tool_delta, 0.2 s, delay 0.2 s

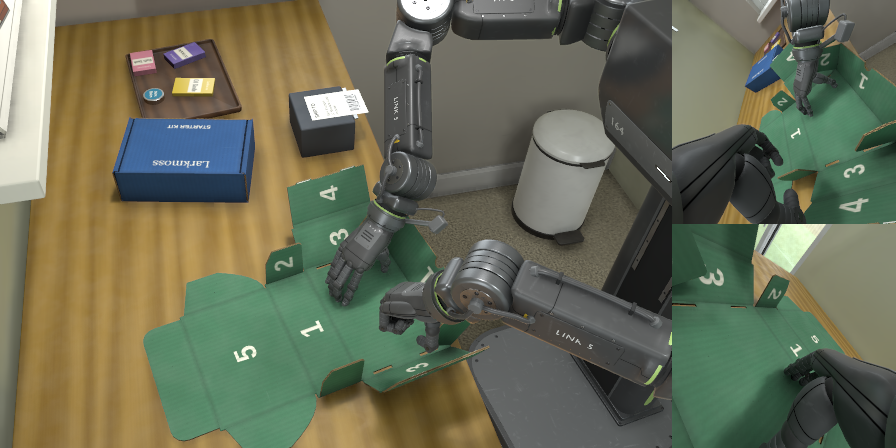R 61 946 725, -2 100 -2, -71 -3 -70, 81, tips 13 -10 102, 17 88 105, 3 90 105, -11 90 102, -24 88 86. L 107 807 530, -7 98 -18, 71 -8 -70, 18, tips 13 -17 90, 14 -59 91, 5 -37 62, -8 -33 55, -18 -33 50. Base. Camera 958, 1 74 67, 100 -1 0

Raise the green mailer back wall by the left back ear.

R499499512503500500500t502503501i500501500m501500502r500499499l500501499 L476453537499490529501t500500500i500498500m500500501r500500500l500501500 B500500500
